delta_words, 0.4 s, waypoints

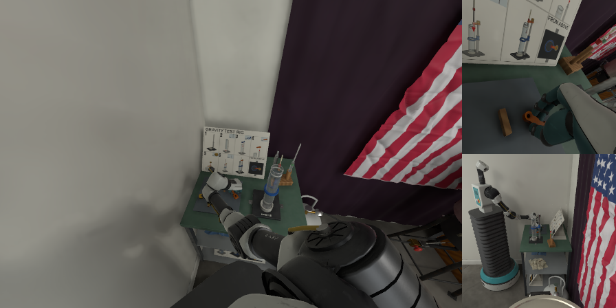R 14 775 525, 0 100 0, 84 0 53, 9, tips 16 34 124, 23 58 125, 7 57 126, -10 40 60, -21 40 55. Base. Head -33 42. Camera 799, 0 67 74, 100 0 0

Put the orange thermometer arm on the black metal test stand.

R up 21 away 1 ccw 1 close 9t501520492i499491497m499488495r500501497l500501497 B500500500
